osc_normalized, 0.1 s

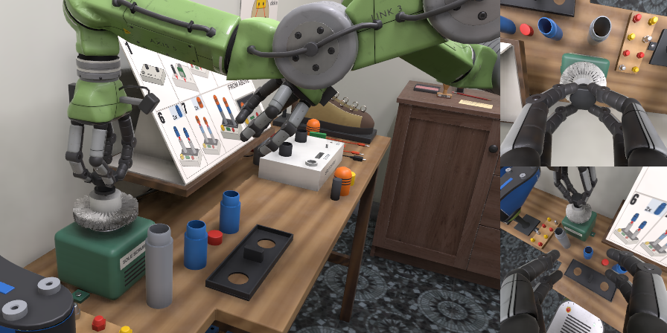R 476 114 257, 56 29 -78, 45 -89 -1, 69, tips 18 -43 147, 18 42 147, -18 43 146, -18 -43 147. L 673 233 187, 0 0 -100, -6 100 0, 12, tips 19 13 145, 18 -16 145, -18 -16 145, -18 14 146. Base. Camera 239 798 492, 30 -88 -38, -93 -35 7

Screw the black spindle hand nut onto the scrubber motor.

[0.000, 0.000, 0.000, 0.000, 0.000, 0.000, -0.11, 0.000, 0.000, 0.000, 0.000, 0.000, 0.000, 0.000, 0.000, 0.000, 0.000, 0.000, 0.000, 0.002, 0.002, 0.000, -0.001, -0.001, -0.348, 1.00, 0.000, 0.000, 0.000, 0.000, 0.000, 0.000, 0.000, 0.000, 0.000, 0.000, 0.006, 0.000, 0.000, 0.000, 0.000]
